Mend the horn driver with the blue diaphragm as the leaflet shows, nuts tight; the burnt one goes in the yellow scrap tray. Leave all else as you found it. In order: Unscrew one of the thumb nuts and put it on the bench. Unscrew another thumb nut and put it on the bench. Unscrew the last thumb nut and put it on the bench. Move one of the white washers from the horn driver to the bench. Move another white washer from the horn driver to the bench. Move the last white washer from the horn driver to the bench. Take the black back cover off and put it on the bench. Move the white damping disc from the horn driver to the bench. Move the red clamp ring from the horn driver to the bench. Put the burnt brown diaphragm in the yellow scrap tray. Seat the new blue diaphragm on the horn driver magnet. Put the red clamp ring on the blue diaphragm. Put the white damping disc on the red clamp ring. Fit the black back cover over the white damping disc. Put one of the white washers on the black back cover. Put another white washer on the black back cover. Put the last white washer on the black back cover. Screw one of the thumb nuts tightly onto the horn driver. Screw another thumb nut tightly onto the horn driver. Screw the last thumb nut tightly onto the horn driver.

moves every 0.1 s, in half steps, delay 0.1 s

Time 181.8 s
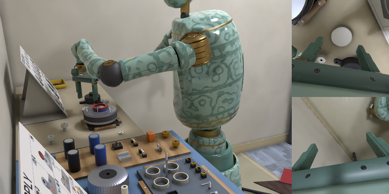C519 R564650722501600500500500400110e502609687 L435618578501600500415501553076e473574517

L500514500500506502500
hold
hold
L502516500
L502534500
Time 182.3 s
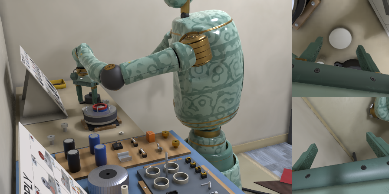C519 R564650722501600500500500400110e502609687 L435621578500600499416500555076e473576517

L502542498
L500538498
L500522500
L502508500
hold
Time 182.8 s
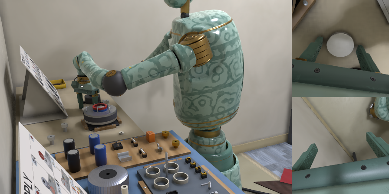C519 R564650722501600500500500400110e502609687 L435629578500600499416500555076e475581518

hold
L500498500500500500478
hold
hold
hold
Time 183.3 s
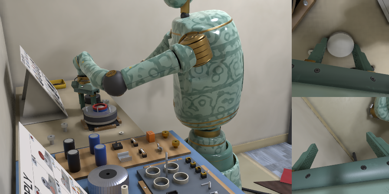C519 R564650722501600500500500400110e502609687 L435629578500600499416500555056e475581518

L500496500
L500478500
L502456498500498502500
L506432492500490500500
L509418484500484500500
L519420467500480500500
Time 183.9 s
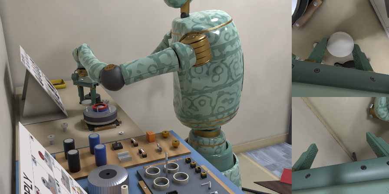C519 R564650722501600500500500400110e502609687 L436616576499600500413500550056e473572515

L530430449500478498500
L537448430500478498500e519462427
L542466420500480498500e528476419
L546480416500480498500e536482414
L546490416498478498500e542486418
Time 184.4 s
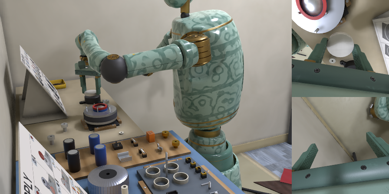C519 R564650722501600500500500400110e502609687 L446604559499600500405499532056e478563495

L543496422498478498500
L539498432500478498500
L530508449500482498500
L518516465500486498500
L509512482
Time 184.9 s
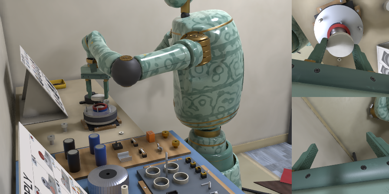C519 R564650722501600500500500400110e502609687 L454605543499600500401499515056e488562481

hold
hold
L502500500
hold
L502504500
L500510500
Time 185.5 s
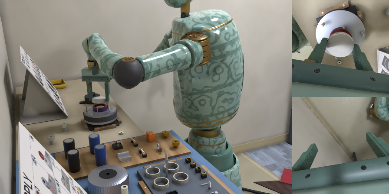C519 R564650722501600500500500400110e502609687 L454606542500600500401500515056e489562480

L500516500
L500518500
L502518500500498500500
L502514500
L502508500
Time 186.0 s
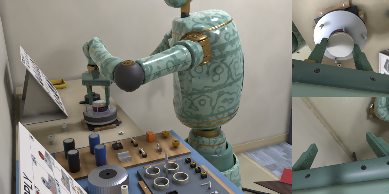C519 R564650722501600500500500400110e502609687 L454610542500600500401500514056e489565480

hold
hold
L500500498500500500519
hold
hold
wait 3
